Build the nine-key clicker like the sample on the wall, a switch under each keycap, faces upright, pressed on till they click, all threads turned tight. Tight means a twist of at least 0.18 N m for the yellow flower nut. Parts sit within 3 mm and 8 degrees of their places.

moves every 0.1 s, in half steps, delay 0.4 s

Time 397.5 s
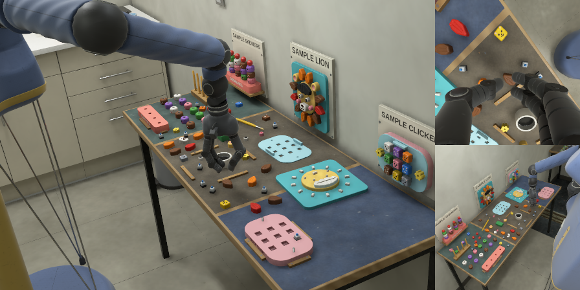C527 R480710636501600500405501532013t500481677i515517678m485517678e424573556

R436498605500498500500
R434496606
R434496606502498501500e558528575
R434498606e558526583
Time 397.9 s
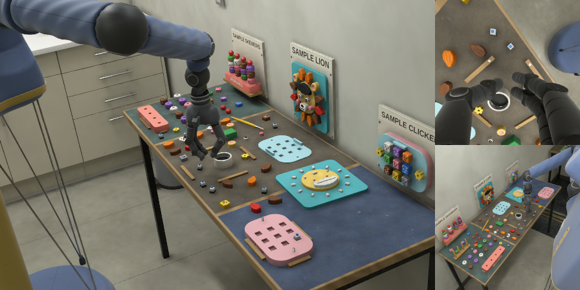C527 R466710660500600500405500531013t500481677i515517678m485517678e434578565

R437496606500498500500
R433498605
R436498605499498502500
R436496605e550530613
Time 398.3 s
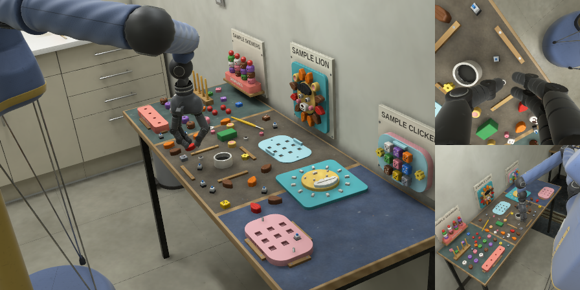C527 R450710686500600500405500530013t500481677i515517678m485517678e450586586

R434496606502498501500e544526618
R434496606e539522624
R437498600500498500500e537502633
R443500590e533472630
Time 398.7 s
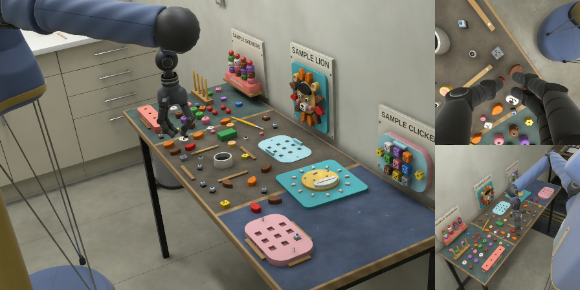C527 R436710710500600500404500529013t500481677i515517678m485517678e463594612

R458504564e520468599
R474510538e511472563
R487506516
hold
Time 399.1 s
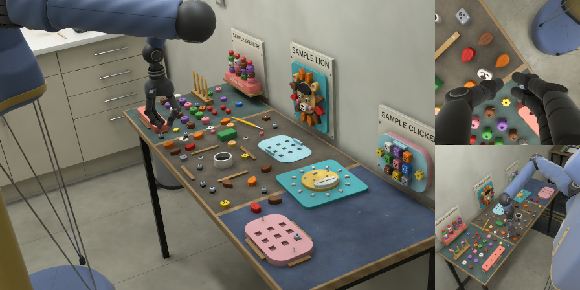C527 R423710732500600500404500527013t500481677i515517678m485517678e472594642

hold
R497498500
hold
hold
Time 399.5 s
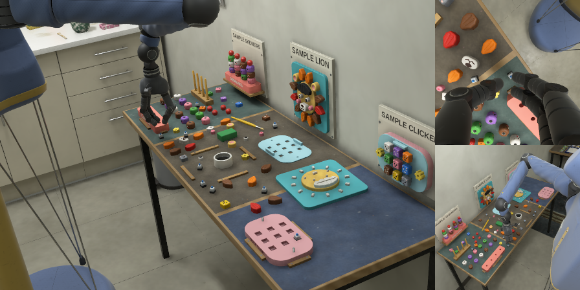C527 R420712737500600500404500527013t500481677i515517678m485517678e473590652

R495518503t500498500i500503500m500503500
R493542505
R495550506500502500500t500498500
R496546505
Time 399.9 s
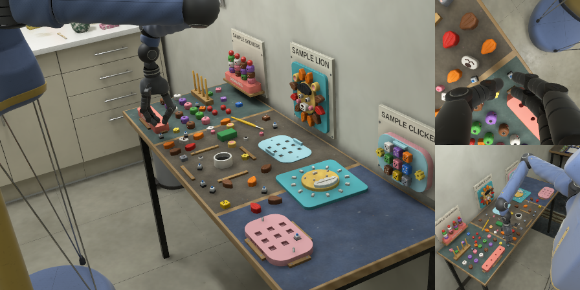C527 R420712738500600500404500527013t500481677i515517678m485517678e473590652

R496534502
R497520500
R496510499
R496508499
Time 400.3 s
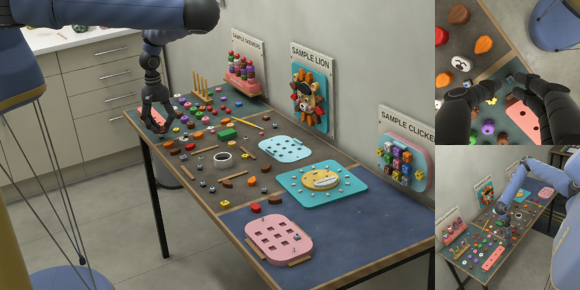C527 R419721739499600500404500528018t500479677i515520678m485520678e473595654

R498508499e500500497
R498506499
hold
hold
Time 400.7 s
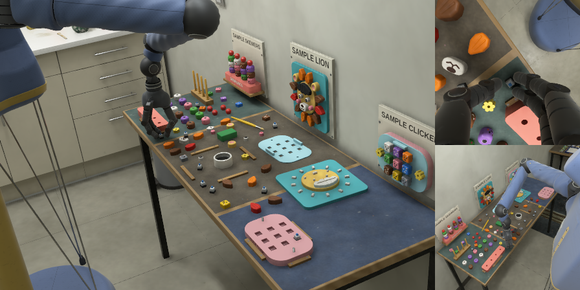C527 R419726739500600500404500528018t500479677i515520678m485520678e472599655

R496496502
R496492505
hold
hold
hold
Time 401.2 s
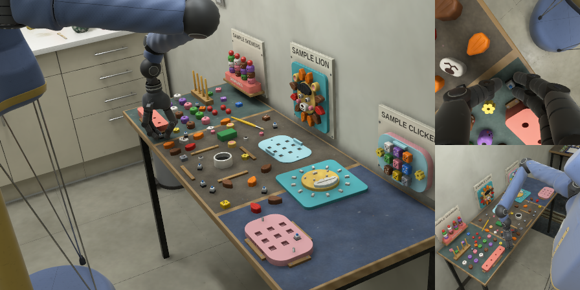C527 R419727738500600500404500528018t500479676i515520678m485520678e472599655

Rt500505500i500496500m500495500
hold
Rt500505500i500496500
Rt500505500i500496500m500495500
Rt500505500i500496500m500495500
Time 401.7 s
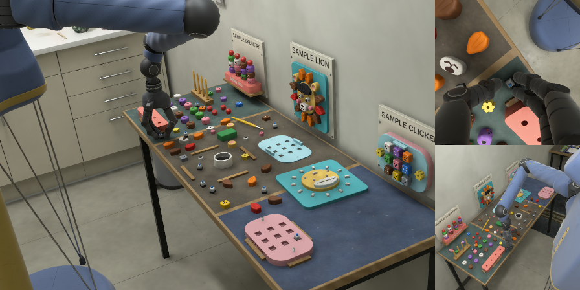C527 R419726739500600500404500528016t500480677i515519678m485519678e472599655

Rt500505500i500496500m500495500
Rt500499500i500501500m500495500
Rt500502499i500499499m500499499
Rt500505498i500496499m500498499
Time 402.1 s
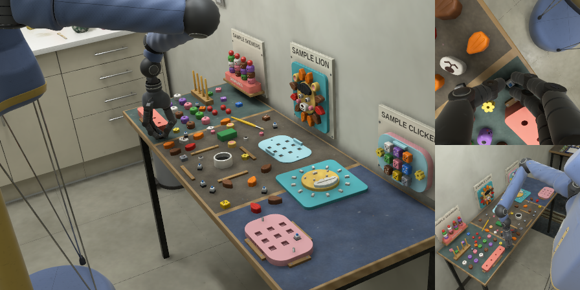C527 R419726739500600500404500528006t500486677i515515678m485513678e472598655

Rt500507497i500495498
R497492500m500497499
R497486500
R497474500t500505498i500495498m500496498
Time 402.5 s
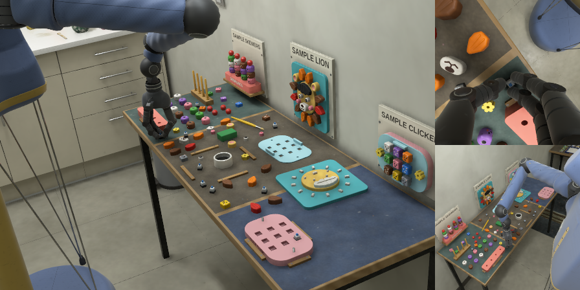C527 R419726739500600500404500528003t500486677i515515678m485511678e472598655

R496460499
R500448490
R512440476i500494498
R528446450t500506498
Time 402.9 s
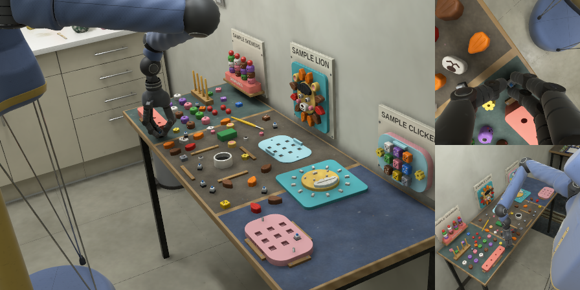C527 R419724739500600500404500528002t500488676i515514678m485511678e472598655

R547466417e484466384
R560484397t500507497i500493498m500496498e472474356
R563494391e461482348
R561498393e454486357
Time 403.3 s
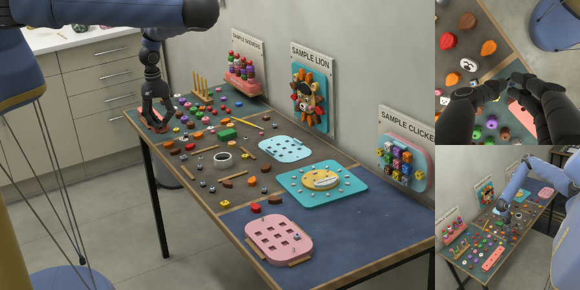C527 R421713735500600500404500528001t500488676i515514678m485510677e473592650

R560498394e449482363
R560498394
R564496392
R563496391
